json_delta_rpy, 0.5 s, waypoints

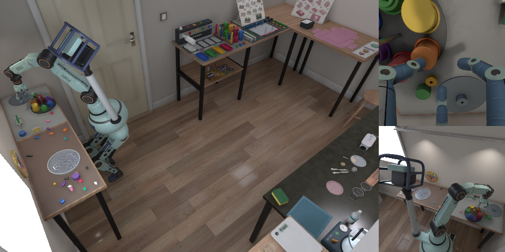R 371 -319 85, 0 0 -100, 84 -54 0, 56, tips 0 -36 147, 31 18 147, -31 18 147. Base. Camera 294 1712 1411, -42 -56 -71, -80 59 1

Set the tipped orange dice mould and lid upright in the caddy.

{"arm": {"position": {"x": -0.7, "y": 0.7, "z": -14.5}, "thumb": {"thumb_x": 0.0, "thumb_y": 0.6, "thumb_z": 0.3}, "index": {"index_x": 0.1, "index_y": 0.1, "index_z": -0.1}, "middle": {"middle_x": 0.2, "middle_y": 0.0, "middle_z": 0.0}}, "base": {"forward": 0.1, "left": -0.1, "turn_left": 0.0}}
